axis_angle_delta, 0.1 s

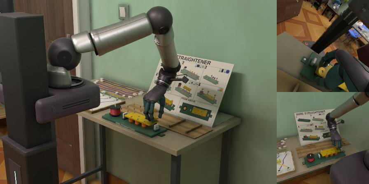R 462 -65 54, 1 0 -100, -100 1 -1, 38, tips 15 20 124, 24 73 125, 6 74 126, -10 40 66, -21 39 60. Base. Camera -634 -1068 632, 67 68 -30, 71 -70 0

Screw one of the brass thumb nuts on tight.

position: 0.3 0.2 0.1; rotation: -0.01 0.01 1.00 27.5; gripper: 3.8; thumb: 0.0 0.0 0.0; index: 0.0 0.0 0.0; middle: 0.0 0.0 0.0; ring: 0.0 0.0 0.0; little: 0.0 0.0 0.0
base: 0.0 0.0 0.0
